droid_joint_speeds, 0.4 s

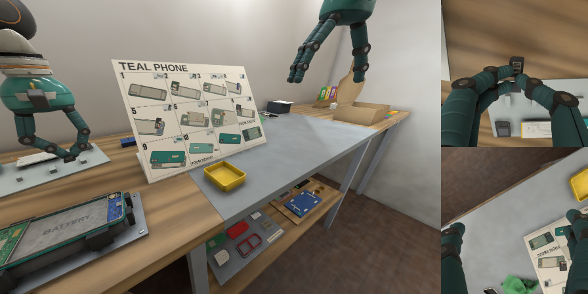R joints 98 71 -68 90 -79 97 132, 510 -282 232, 0 0 -100, 0 100 0, 126, tips 0 -75 146, 12 74 147, -12 74 147. L joints 79 64 -64 87 86 -87 -14, 533 286 82, 1 0 -100, -59 81 0, 2, tips 0 10 144, 12 -9 146, -12 -9 146. Torso joints 466. Base. Camera 198 -12 227, 90 -12 -43, -13 -99 0

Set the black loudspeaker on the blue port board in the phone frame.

[-0.01, -0.01, 0.00, 0.00, 0.00, 0.00, 0.00, 0.00, 0.000, 0.000, 0.000, 0.000, 0.000, 0.000, 0.000, 0.000, 0.000, -0.01, 0.03, -0.06, 0.82, -0.04, -0.01, 0.59, 1.00, 0.000, 0.000, 0.000, 0.000, 0.000, 0.000, 0.000, 0.000, 0.000, 0.002, 0.000, 0.000, 0.000]
